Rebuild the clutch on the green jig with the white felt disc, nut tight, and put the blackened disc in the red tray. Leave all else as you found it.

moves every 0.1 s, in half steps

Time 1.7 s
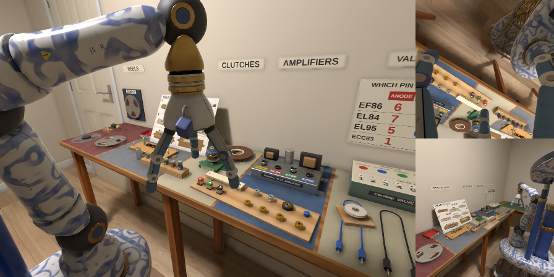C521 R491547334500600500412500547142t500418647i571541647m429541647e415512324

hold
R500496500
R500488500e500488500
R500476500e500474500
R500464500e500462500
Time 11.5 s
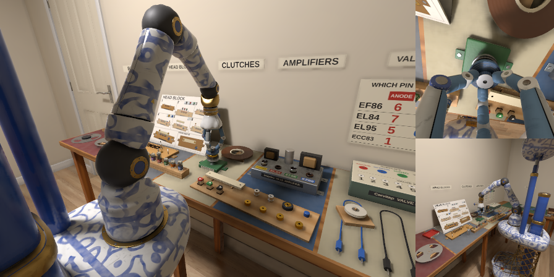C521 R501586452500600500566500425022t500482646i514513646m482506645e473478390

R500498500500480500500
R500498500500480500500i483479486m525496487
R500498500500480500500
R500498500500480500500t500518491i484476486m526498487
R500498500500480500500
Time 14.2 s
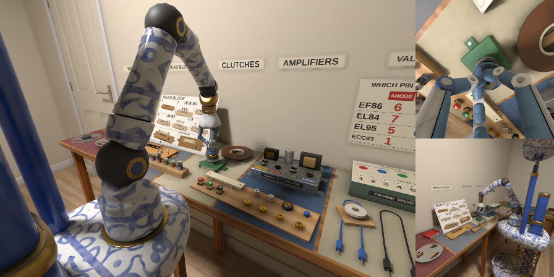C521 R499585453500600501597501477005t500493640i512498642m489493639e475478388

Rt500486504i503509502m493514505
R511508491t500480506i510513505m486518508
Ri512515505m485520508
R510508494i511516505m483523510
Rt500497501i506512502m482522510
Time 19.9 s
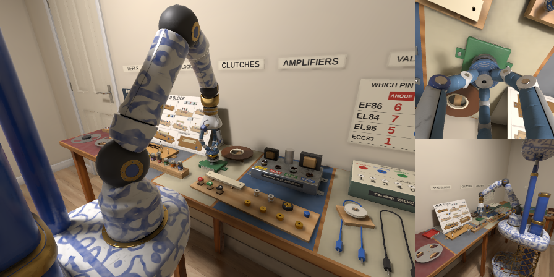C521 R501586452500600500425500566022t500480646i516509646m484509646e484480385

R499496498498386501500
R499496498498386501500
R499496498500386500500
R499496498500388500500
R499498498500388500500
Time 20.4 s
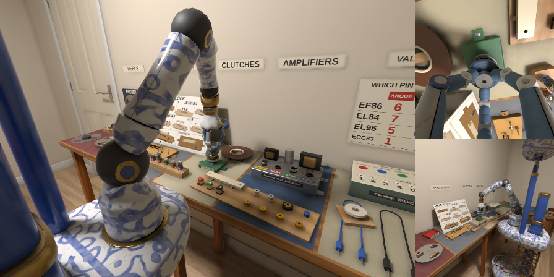C521 R501586452500600500405500469022t500480646i517509646m484509645e491483382

R500496500500386500500m515494492
R500496500500388500500
R498496501500408500500t500508497i491493495m508497496
R498496501500450500500t500501500i499499500m501499500
Rt500499500i500501500m499500500
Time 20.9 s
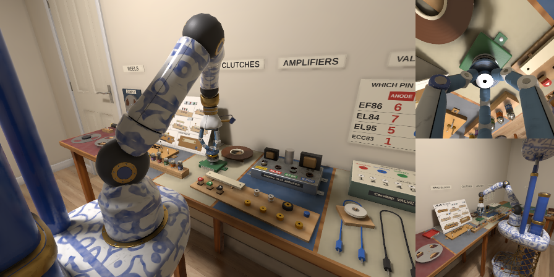C521 R501586452500600500451500413024t500479647i518510647m484510646e498486380

Rt500498500i501500500m498500500
Rt500498499i501500499
Rt500497500i501500499m497501500
Ri501501499
Rt500498500i501501499
hold
Ri501501500m499501500
Rm499501500
Rm498501500
Rt500499500
hold
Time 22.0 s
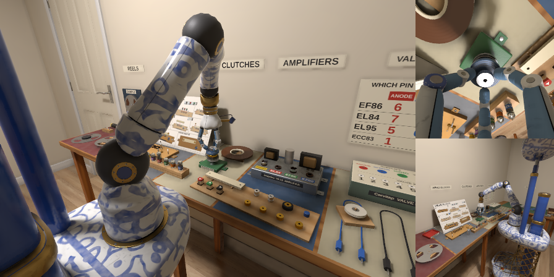C521 R501586452500600500450500413034t500475646i521512646m479512646e498486380

hold
R502500499500546500500
R502500499500592500500
R500498500500612500500
R500498500500614500500
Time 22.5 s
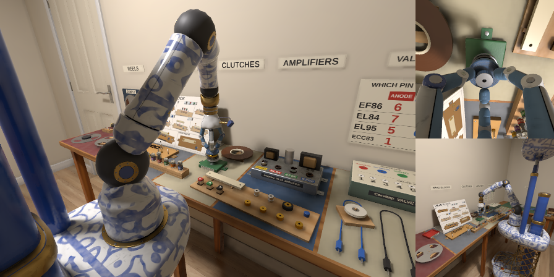C521 R501586452500600500408500460034t500474646i521512646m478512646e493484381

R500500500500614500500
R500500500502614499500
R500498500502614499500
R501498497500614500500
R502500499500614500500e480494509
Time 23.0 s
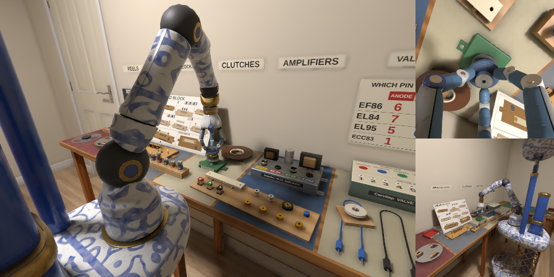C521 R501586452500600500419500559034t500474646i521512646m478512646e485480384

R500500500500614500500
R500498500500614500500
R500498500500614500500
R500500500500614500500
R500500500500612500500
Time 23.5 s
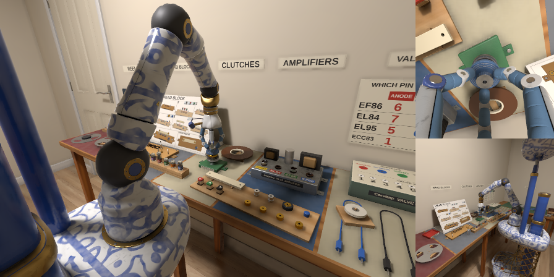C521 R501586452500600500511500599034t500474646i521512646m478512646e479479387

R500500500502612499500
R500500500502614499500
R500500500500614500500
R500498500500612500500
R500498500500614500500
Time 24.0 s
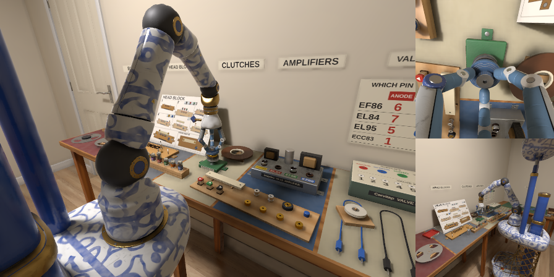C521 R501586452500600500592500540034t500474646i521512646m478512646e473478390

R499500498502614499500
R502500499502612499500
R500500500500612500500
R500500500500612500500
R500500500500614500500
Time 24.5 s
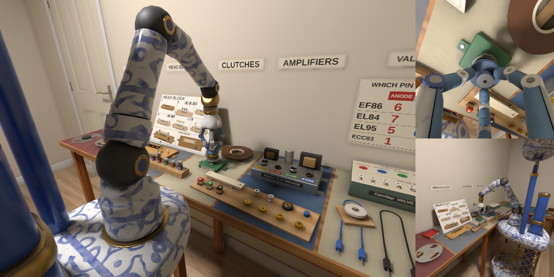C521 R501586452500600500581500441034t500474646i521512646m478512646e468478392

R499498498500614500500
R500500500500614500500
R500500500500614500500e485502506
R500500500500614500500t500502500i499499500m501500500
R500500500500612500500t500504500i497498500m503499500
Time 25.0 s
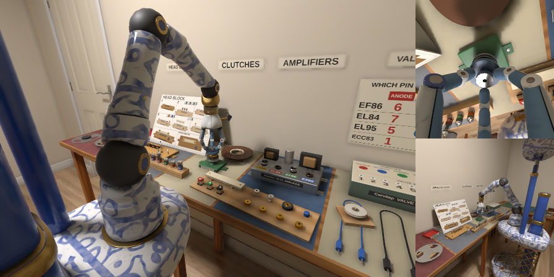C521 R501586452499600500489500401033t500475646i521512646m479512646e463479395

R500500500499606498500t500504500
R500500500499568498500t500504500i496498500m503498500e477504511
Rt500504500i496498500m503498500
Rt500499500
Rt500499500i501501500m503498501
Rt500505498i494497497m505498498
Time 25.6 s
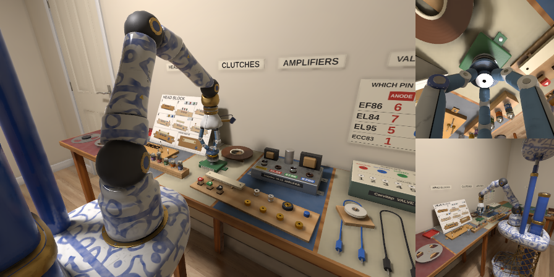C521 R501586452500600500451500413026t500478647i518510647m483510647e459480397

R500500500t500512495i487493493m511494494
Rm511494494
Rt500510496
R500498500500476500500
R500498500500432500500
R500498500500398500500
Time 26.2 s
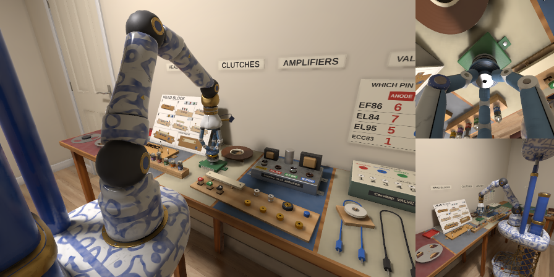C521 R501586452500600500482500402023t500480646i516511646m484509646e460479396

R500498500500386500500i488491494m511494494
R500498500501386502500t500511495i486490493m513493493
R500498500501386502500t500512495i485489492m515492492
R500498500500388500500t500513494i484488490
R500498500500386500500m516492491
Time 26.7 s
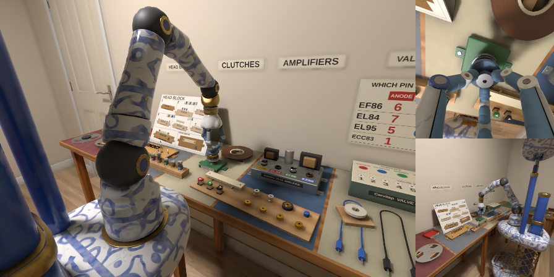C521 R501586452500600500576500435022t500481646i516511646m484509646e466478393

R499498498500388500500
R499498498500388500500
R498498501500386500500
R498498501498386501500
R497498499498386501500
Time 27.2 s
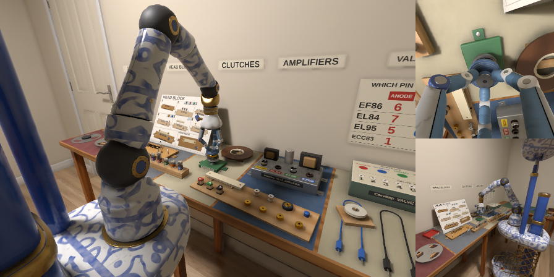C521 R501586452500600500594500533022t500481646i516511646m484509646e471478391

R499498498500386500500
R499498498500386500500
R497498499498386501500
R497498499498388501500
R499498498500388500500
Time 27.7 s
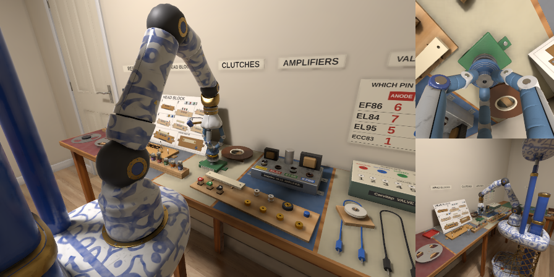C521 R501586452500600500518500598022t500481646i516511646m484509646e476479388

R499500498500388500500
R499500498498388501500
R499498498498384501500
R499498498500386500500
R499500498500388500500
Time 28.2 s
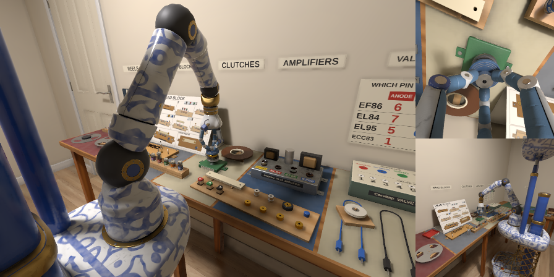C521 R501586452500600500424500565022t500481646i516511646m483509646e482480385

R499500498500386500500i485488491m517493491
R499500498500386500500
R499500498499386498500
R499500498497386499500
R499500498498386501500
